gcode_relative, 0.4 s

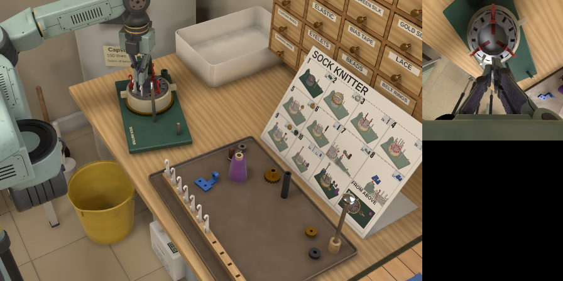R 591 333 152, -1 1 -100, 72 -69 -2, 3. Base. Camera 195 -811 1016, 35 64 -68, 88 -47 2

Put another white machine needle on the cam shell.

G91 G1 X-0.2 Y0.6 Z-17.4 A0.0 B0.0 C0.0 S0.0
